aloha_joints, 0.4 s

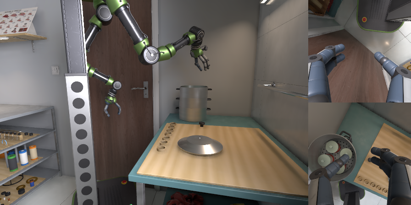R joints -2 25 95 33 -95 94, 682 -161 1182, 41 -11 -91, -3 -99 11, 46, tips 0 -31 145, 12 32 146, -12 32 146. L joints -2 -40 101 1 -91 2, 107 219 831, 15 0 -99, -99 0 -15, 64, tips 0 41 145, 12 -40 146, -12 -40 146. Torso joints 834. Base. Camera -36 -1168 1163, 33 93 -18, 94 -34 -1
[-0.029, -0.706, 1.754, 0.015, -1.597, 0.026, 0.50, 0.000, 0.041, 0.145, 0.012, -0.040, 0.146, -0.012, -0.040, 0.146, -0.028, 0.436, 1.663, 0.578, -1.653, 1.636, 0.37, 0.000, -0.031, 0.145, 0.012, 0.032, 0.146, -0.012, 0.032, 0.146, 0.834, 0.000, 0.000, 0.000]

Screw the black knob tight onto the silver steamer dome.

[-0.030, -0.704, 1.753, 0.015, -1.598, 0.027, 0.51, 0.000, 0.041, 0.145, 0.012, -0.040, 0.146, -0.012, -0.040, 0.146, -0.032, 0.212, 1.782, 0.446, -1.518, 0.988, 0.40, 0.000, -0.034, 0.146, 0.012, 0.033, 0.147, -0.012, 0.033, 0.147, 0.834, 0.000, 0.000, 0.000]
